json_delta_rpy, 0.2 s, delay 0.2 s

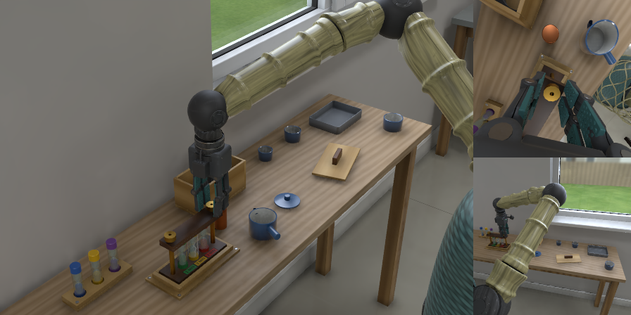R 706 -18 138, 0 0 -100, -100 -6 0, 35. Camera 11 980 1001, 45 -72 -52, -85 -53 -1

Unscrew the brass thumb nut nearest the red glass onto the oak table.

{"arm": {"position": {"x": 0.3, "y": -0.3, "z": -0.3}, "rotation": {"roll": 0.0, "pitch": 0.0, "yaw": -0.3}, "grip": 0.17}}
